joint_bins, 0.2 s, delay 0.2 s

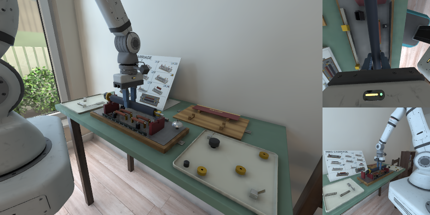R joints -19 15 133 0 32 91, 408 124 96, 0 0 -100, -95 -31 0, 24. Torso joints 467. Base. Camera 179 -402 307, 55 75 -37, 81 -58 4

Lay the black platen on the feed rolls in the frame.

128 130 129 127 125 129 49 128 128 128 128
